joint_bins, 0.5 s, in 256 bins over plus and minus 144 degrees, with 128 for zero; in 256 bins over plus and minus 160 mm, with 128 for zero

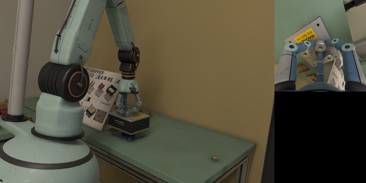R joints -12 11 130 -4 31 -104, 337 76 128, 1 0 -100, -49 87 -1, 35, tips 0 -25 146, 22 13 147, -22 13 146. Torso joints 268. Base. Camera -478 -728 472, 72 66 -22, 68 -73 5

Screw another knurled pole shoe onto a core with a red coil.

128 128 128 128 128 77 63 128 128 128 128 128 128 128 128 128 128 128 128 128
